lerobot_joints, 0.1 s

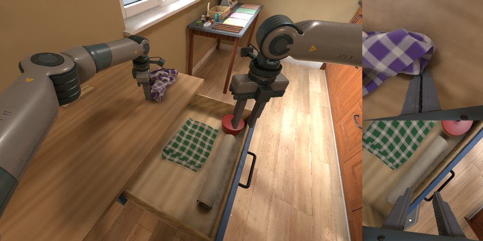R joints 102 52 -91 127 -79 92 75, 477 -239 988, 0 0 -100, 1 -100 0, 41. L joints 91 6 -105 42 -80 77 -55, 816 90 854, 7 0 -100, -100 0 -7, 2. Torso joints 651. Base. Head -6 46. Camera 137 -9 1377, 69 -7 -72, -10 -100 0
{"right_j1.pos": 102.5, "right_j2.pos": 51.7, "right_j3.pos": -91.1, "right_j4.pos": 126.7, "right_j5.pos": -78.8, "right_j6.pos": 92.2, "right_j7.pos": 74.9, "right_grip.pos": 32, "left_j1.pos": 90.9, "left_j2.pos": 6.1, "left_j3.pos": -105.4, "left_j4.pos": 41.9, "left_j5.pos": -80.4, "left_j6.pos": 76.8, "left_j7.pos": -54.7, "left_grip.pos": 2, "t1.pos": 651.4, "forward.pos": 0.0, "left.pos": 0.0, "turn_left.pos": 0.0, "pan.pos": -5.7, "tilt.pos": 45.9}

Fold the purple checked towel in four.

{"right_j1.pos": 102.5, "right_j2.pos": 51.6, "right_j3.pos": -91.1, "right_j4.pos": 126.7, "right_j5.pos": -78.8, "right_j6.pos": 92.2, "right_j7.pos": 74.9, "right_grip.pos": 32, "left_j1.pos": 91.5, "left_j2.pos": 7.1, "left_j3.pos": -105.4, "left_j4.pos": 43.5, "left_j5.pos": -80.4, "left_j6.pos": 77.0, "left_j7.pos": -54.1, "left_grip.pos": 0, "t1.pos": 651.4, "forward.pos": 0.0, "left.pos": 0.0, "turn_left.pos": 0.0, "pan.pos": -5.7, "tilt.pos": 45.8}
